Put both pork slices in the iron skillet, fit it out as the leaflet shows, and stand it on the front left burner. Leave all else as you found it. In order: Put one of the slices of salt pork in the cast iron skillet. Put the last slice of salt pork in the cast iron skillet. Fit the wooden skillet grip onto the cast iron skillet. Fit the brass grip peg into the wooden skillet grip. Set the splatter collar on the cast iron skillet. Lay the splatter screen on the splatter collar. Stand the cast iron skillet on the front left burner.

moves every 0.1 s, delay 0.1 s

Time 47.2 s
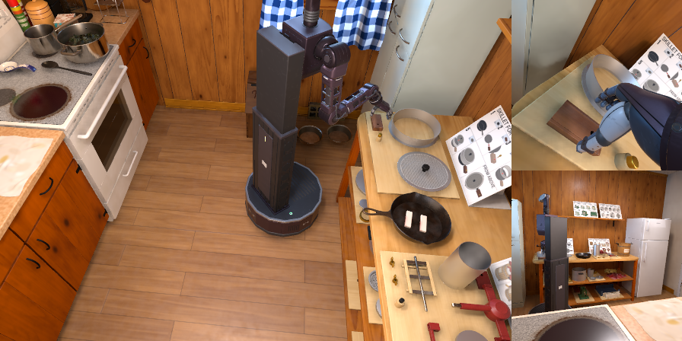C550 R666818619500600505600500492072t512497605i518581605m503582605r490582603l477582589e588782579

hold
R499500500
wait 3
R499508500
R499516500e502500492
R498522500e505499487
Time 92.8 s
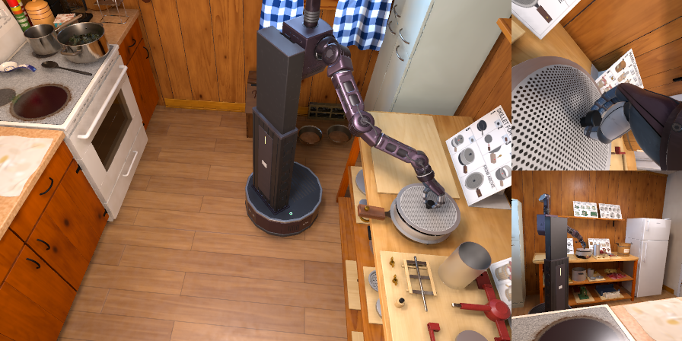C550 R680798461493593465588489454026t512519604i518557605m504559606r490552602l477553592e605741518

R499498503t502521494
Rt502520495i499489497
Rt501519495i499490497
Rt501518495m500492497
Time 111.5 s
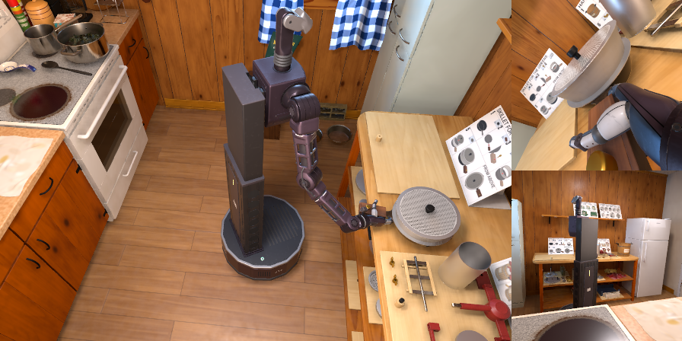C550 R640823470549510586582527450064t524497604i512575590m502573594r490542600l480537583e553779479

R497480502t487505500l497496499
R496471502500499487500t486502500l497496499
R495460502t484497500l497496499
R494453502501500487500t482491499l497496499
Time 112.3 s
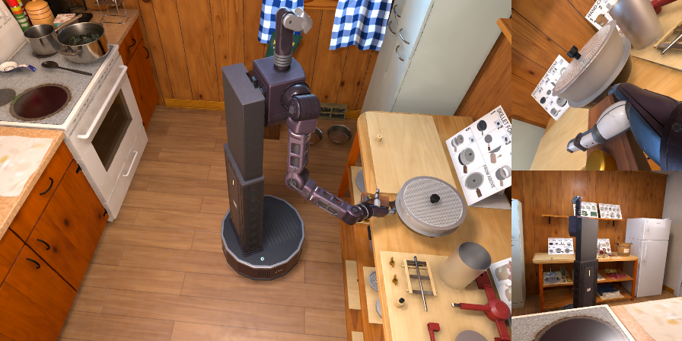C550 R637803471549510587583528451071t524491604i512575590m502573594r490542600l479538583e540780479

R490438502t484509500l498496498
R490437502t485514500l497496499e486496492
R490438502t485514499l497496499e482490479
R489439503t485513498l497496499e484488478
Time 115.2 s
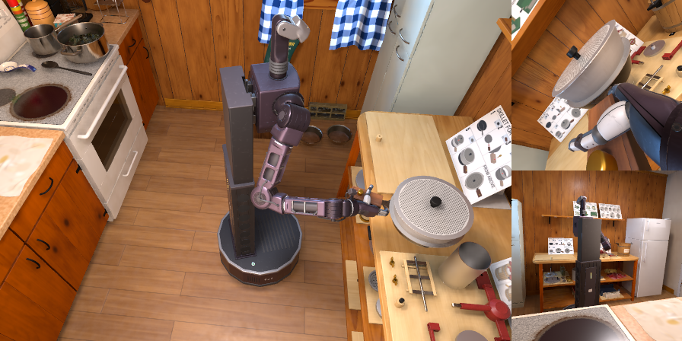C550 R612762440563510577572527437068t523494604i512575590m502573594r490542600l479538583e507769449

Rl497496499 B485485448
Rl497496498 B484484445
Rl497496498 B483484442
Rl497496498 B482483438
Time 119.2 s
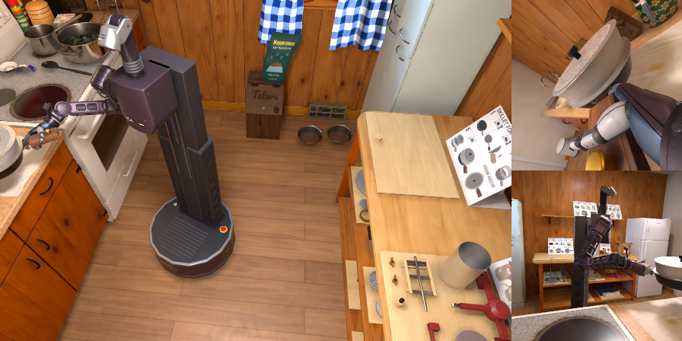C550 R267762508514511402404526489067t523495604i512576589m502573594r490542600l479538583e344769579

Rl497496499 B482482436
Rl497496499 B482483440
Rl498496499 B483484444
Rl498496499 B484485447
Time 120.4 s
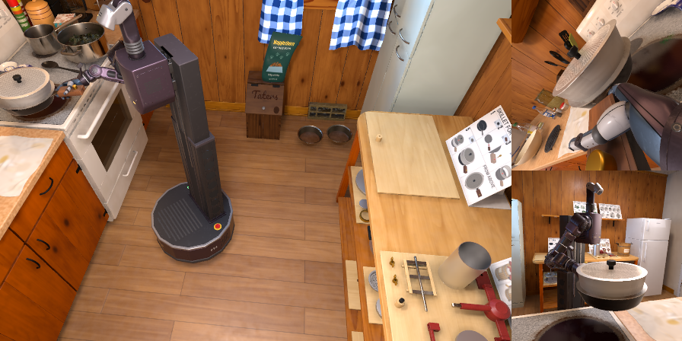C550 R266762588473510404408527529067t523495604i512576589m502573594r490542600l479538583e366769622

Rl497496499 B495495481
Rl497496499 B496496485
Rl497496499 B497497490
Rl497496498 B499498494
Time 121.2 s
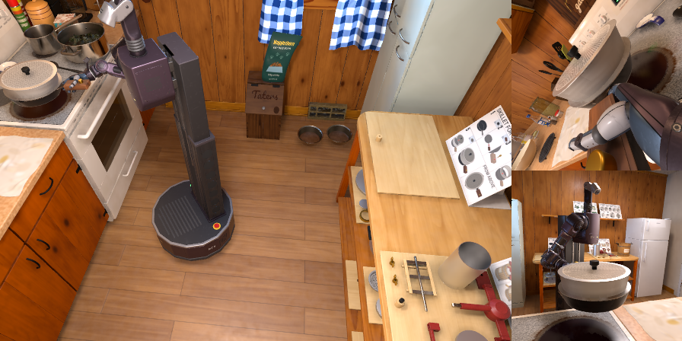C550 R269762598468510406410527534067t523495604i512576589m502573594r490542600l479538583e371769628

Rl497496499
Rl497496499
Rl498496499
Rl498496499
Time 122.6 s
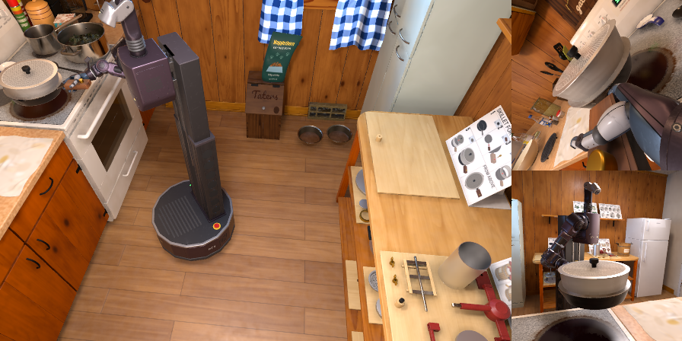C550 R270761598467509406410527534065t523497604i512576590m502573594r490542600l479538583e372769628

Rl497496499
Rl497496499
Rl497496499
Rl497496498
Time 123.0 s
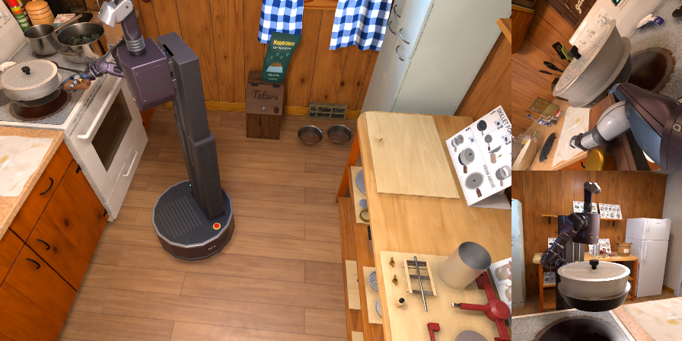C550 R269762598467510406410527534065t523498604i512576590m502573594r490542600l479538583e372769628

Rl498496498
R501488498l498496498
R497491501l497496499
R493495506496501513500l497496499
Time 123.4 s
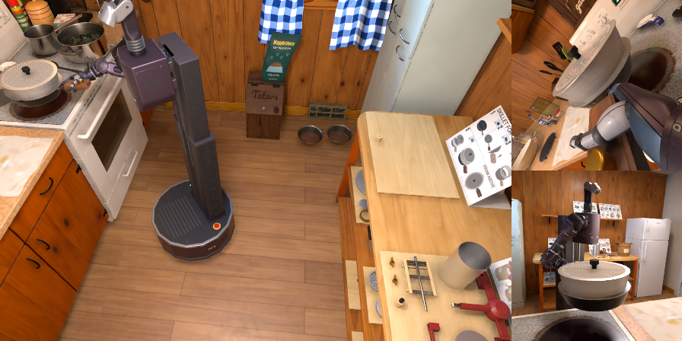C550 R269762598467510406410527534065t523498604i512576590m502573594r490542600l479538583e372769628

R487499511497502513500l497496499
R484502514498503513500l498496499
R483505515498503513500l498496499
R483506515498503513500l498496499
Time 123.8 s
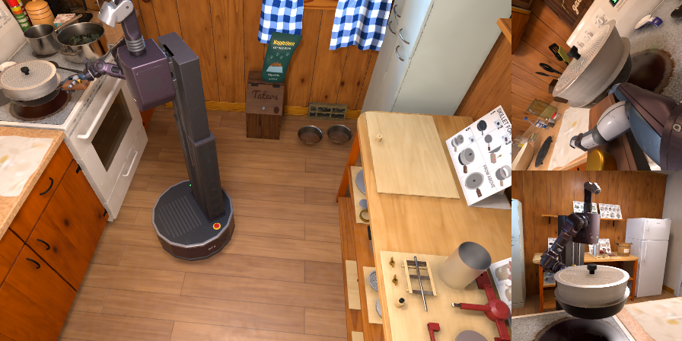C550 R264766603466510406410526535065t523497604i512576590m502572594r490542600l479538583e367769629

R485508513498503512500l497496499
R486509512498503512500l497496499
R488510511l497496499
R489510510498502513500l497496498
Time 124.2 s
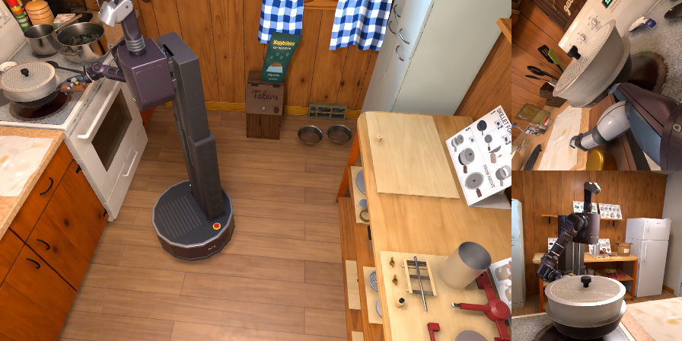C550 R256774609464511407411526538065t523497604i512576590m502572594r490542600l479538583e360770628

R491509508498502513500l497496498
R494507506l497496498
R497503503l498496499
R499498501499501512500l498496499
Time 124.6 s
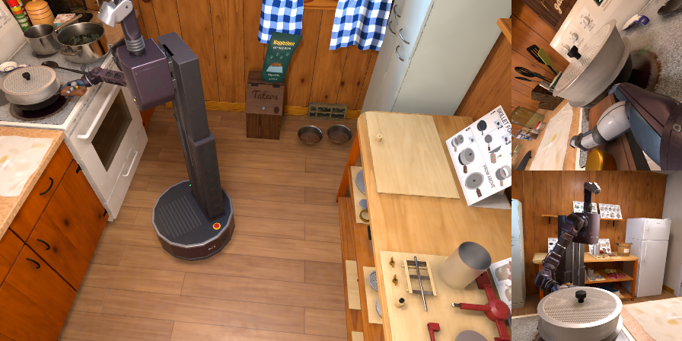C550 R251783614462510408412526539064t523498604i512576590m502572594r490542600l479538583e354772625

R501492500l498496499
R502488499498501513500l497496499
Rl497496499
Rl497496499
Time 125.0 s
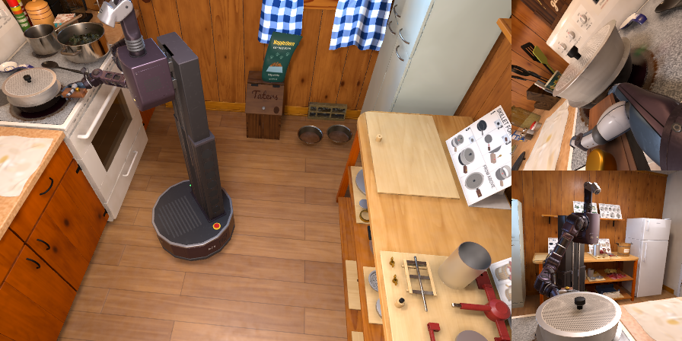C550 R250787615462512408412526540064t523498604i512576590m502572594r490542600l479538583e353772624

Rl497496499
Rl498496498
R503487498l498496498
R502490499498500511500l498496498
R501494499498500510500l497496499
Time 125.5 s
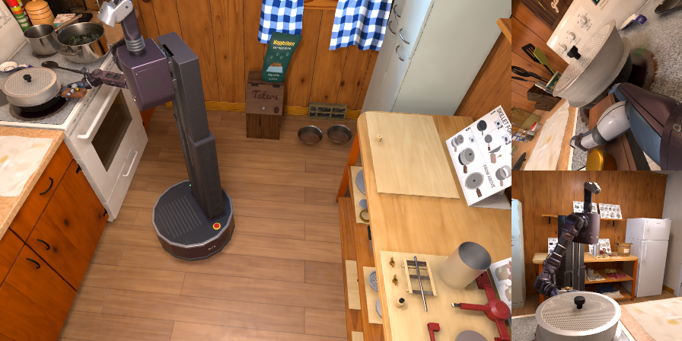C550 R250787615461511408412526540064t523498604i512576590m502572594r490542600l480537583e353772624

R501497499498500510500l497496499
R502496499498501510500l497496499
R502494498497501508500l497496499
R502493498497501504500l497496499
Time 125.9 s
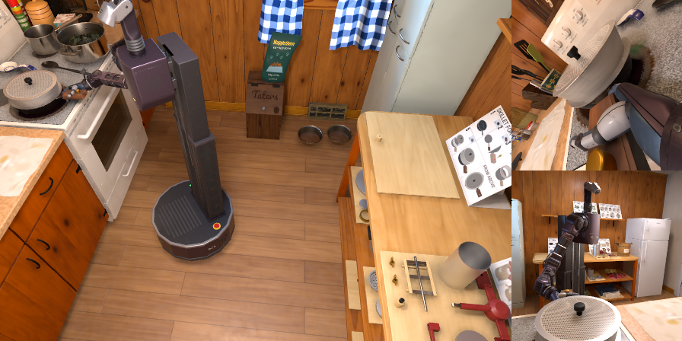C550 R249790615462513409413529540064t523498604i512576590m502572594r490542600l479538583e351772624

R502495498498502501500l497496499
R501497498499501500500l497496499
R501499498500500498500l498496499
R500500498500500496500t493501500l498496498
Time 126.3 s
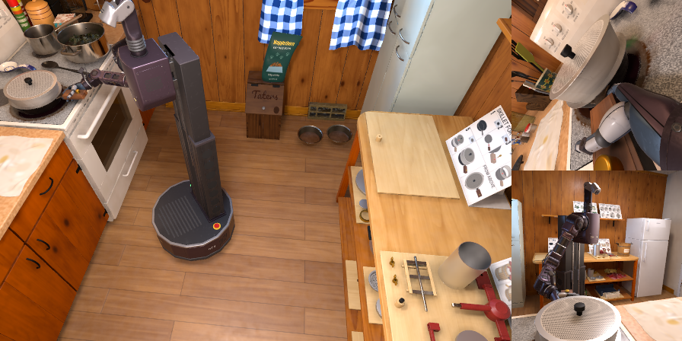C550 R249790615461512409417539540065t514496604i513575589m503572594r490542600l479538583e351770626

R500500499499500495500t493503500l498496498
R500501499499499493500t494504500l497496499
R500501499499498492500t495505500l497496499
R500501499500498491500t496504500l497496499
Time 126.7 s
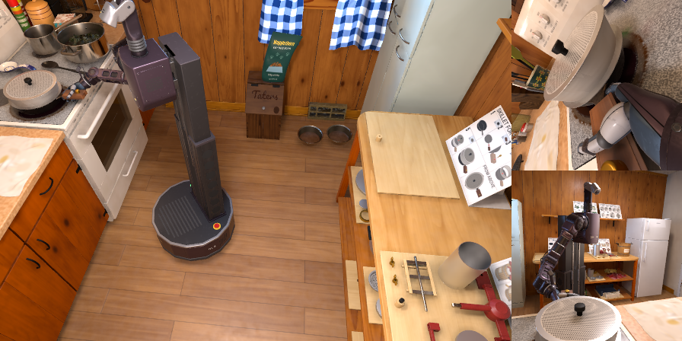C550 R248790615463514408422550539062t509497604i517573589m504571594r490542600l479538583e349768629

R500501499500499490500t496502500l497496498
R500501499500499489500l497496499
R500500499500498489500i501498500l497496499
R499499499501498489500t499501500l498496499
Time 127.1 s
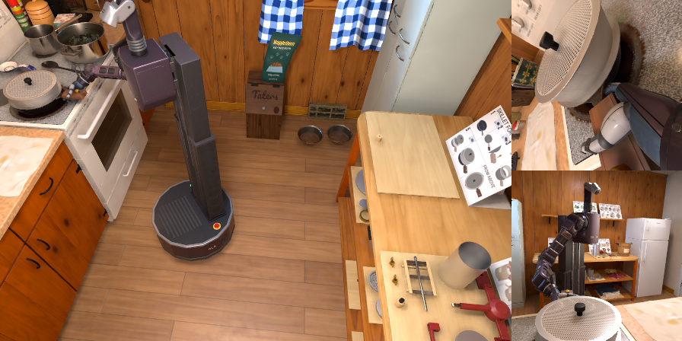C550 R248791615467518407430561537058t506499604i519569588m504571594r490542600l479538583e346764633

R499499500501499490500t499498500i500499500l498496498
R500499500501499492500l498496498
R501500499501499495500l497496499
R501500499l497496499
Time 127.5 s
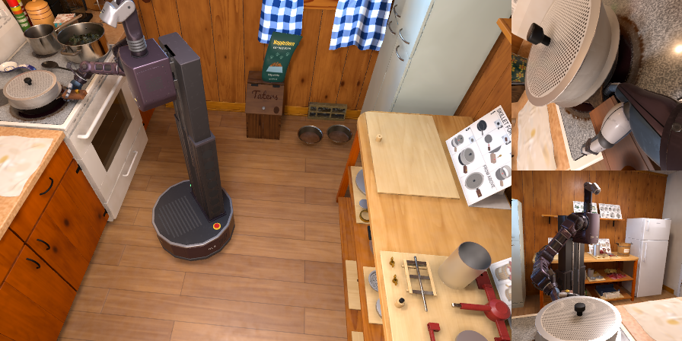C550 R247791615471523407438569536059t505497604i519568588m504571594r490542600l480538583e343760637

Rl497496499
Rl498496499
Rt512501501l498496499
Rt517498500l498496499
Rt517499500l497496498
Rt515499499l497496498
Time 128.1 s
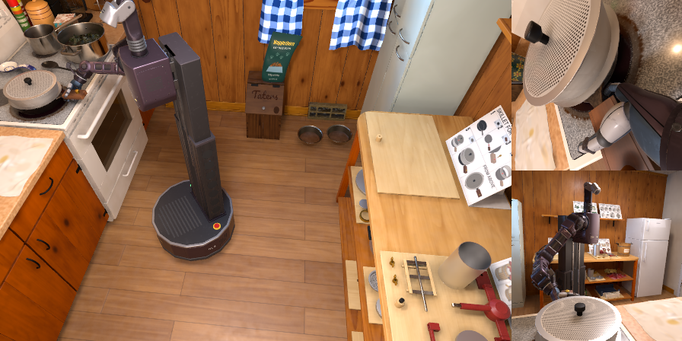C550 R248791615471523407438570537060t514497605i519568588m504571594r490542600l480537583e342760637

Rt514500499l497496499
Rt513500498l497496499
Rt512500498l497496499
Rl498496498
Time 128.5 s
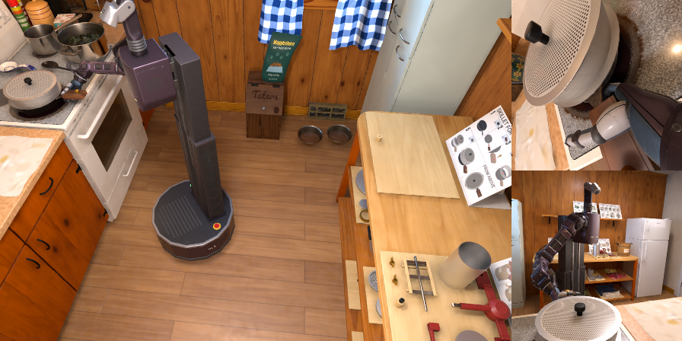C550 R248791615471523407438570537061t532496603i519568588m504571594r490542600l479538583e342760637

Rl498496499
Rl498496499
Rl497496499
Rl497496499
Rl497496499
R500499500l497496498
R501500505502500502500l498496498
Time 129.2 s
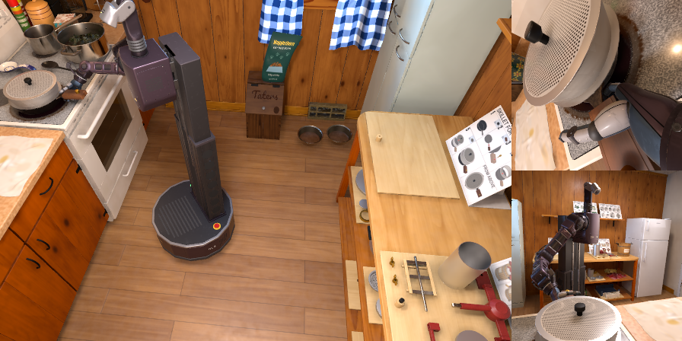C550 R248791615471523407438570536061t540496602i519568588m504571594r490542600l479538583e342760637

R501501510504500503500l498496498
R502501515506500504500l497496499
R502501518506500504500l497496499
R502501522505500503500l497496499
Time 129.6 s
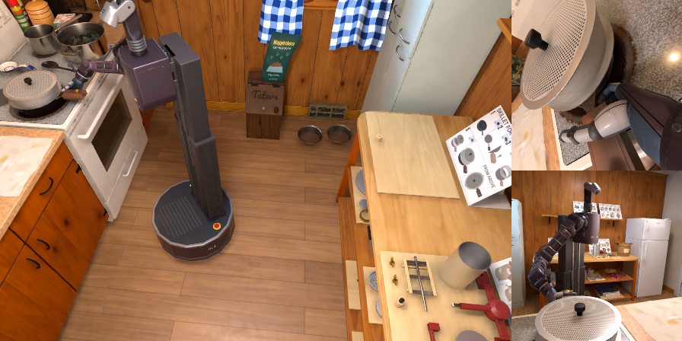C550 R248791620470528409435565540061t540496602i519568588m504571594r490542600l479538583e343759638

R501500526503500503500l498496499
R502499527502499502500l498496499
R505499527502500502500l498496499
R518496521l497496499
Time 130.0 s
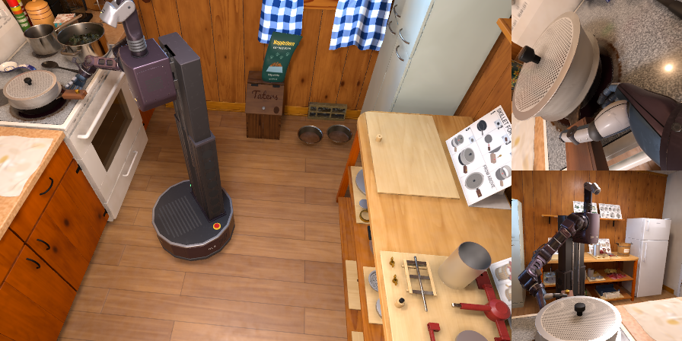C550 R248792632470530409433561542061t540496602i519568588m504571594r490542600l479538583e342758640

R534492512501500501500l497496499
R547488503l497496499
R553487498l497496498
R554487496l497496498
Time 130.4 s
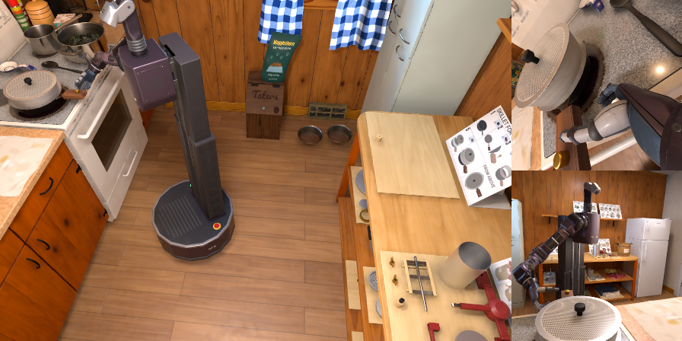C550 R263788637469531410432559544061t540496602i519568588m504571594r490542600l479538583e354757643

R553487495l497496498
R550487491l498496499
R546488485l498496499
R532492475l498496499
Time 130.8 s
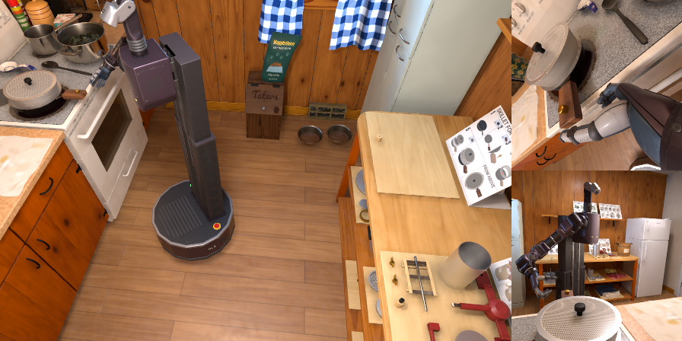C550 R284783635469531410432559544061t540496602i519568588m504571594r490542600l479538583e376756642

R516495465l497496499
R503498461l497496499
R496500462l497496499
R495501467l497496499
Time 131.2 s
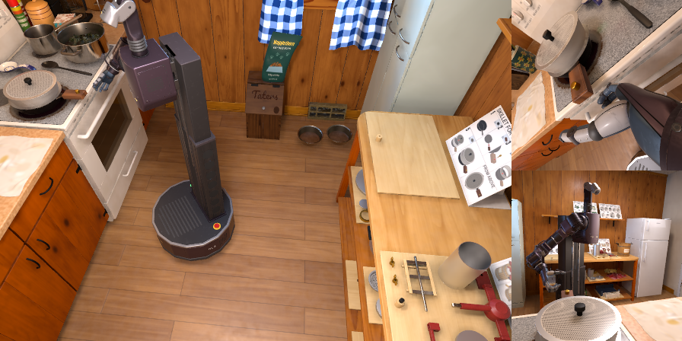C550 R291781621469531410432559544061t540496602i519568588m504571594r490542600l479538583e387757638

R496500472l498496498
R497500483l498496498e498501500
Rl498496498e499499502
Rl497496499
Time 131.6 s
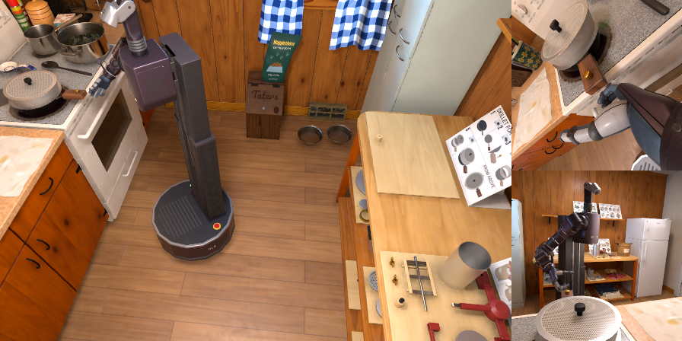C550 R289782612469531410432559543061t540496602i519568588m504571594r490542600l480537583e387759635

Rl497496499
Rl497496499
R498499498l497496499
R496500497l497496499
R494501496l497496499
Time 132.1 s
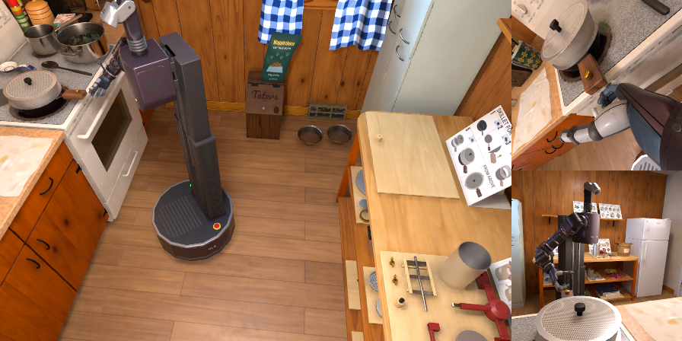C550 R289782612469531410432559543061t540496602i519568588m504571594r490542600l479538583e386759636

R494501496l497496499
R495500496l498496499
R495500496l498496498
R495500496l498496498
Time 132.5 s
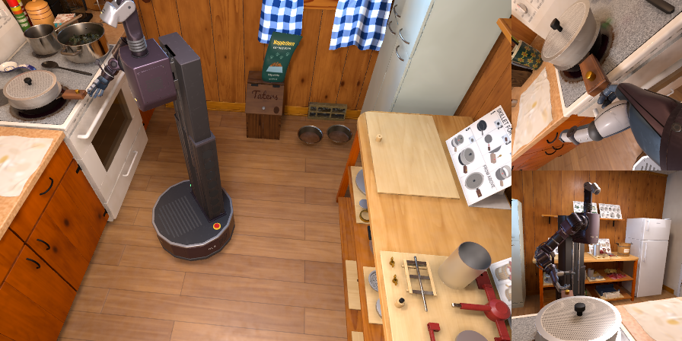C550 R287782611469531410432559543061t540496602i519568588m504571594r490542600l479538583e384759636

R494500497l497496499
R494500497l497496499
R495500497l497496499
R495501496l497496498
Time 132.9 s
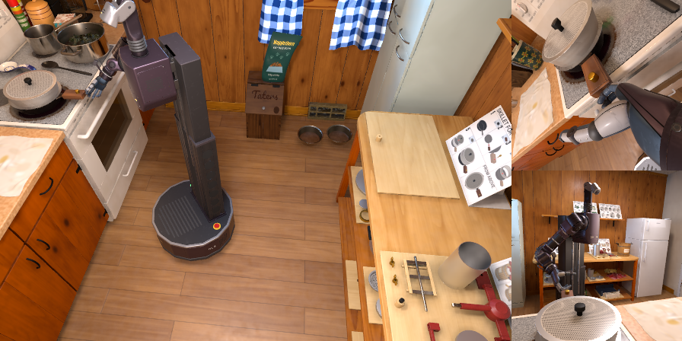C550 R285782610469531410432559543061t540496602i519568588m504571594r490542600l479538583e382760636

R495501496l497496499
R494500496l497496499
R494500497l498496499
R495500497l498496498
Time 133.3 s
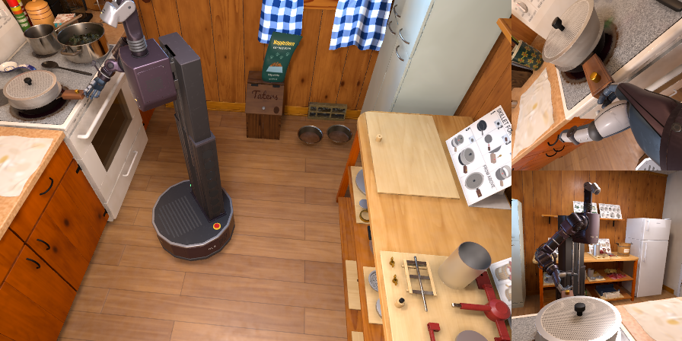C550 R283782609469531410432559543061t540496602i519568588m504571594r490542600l479538583e380761636

R495500497l498496498
R497500497l497496499
R500500499l497496499
R500500499l497496499
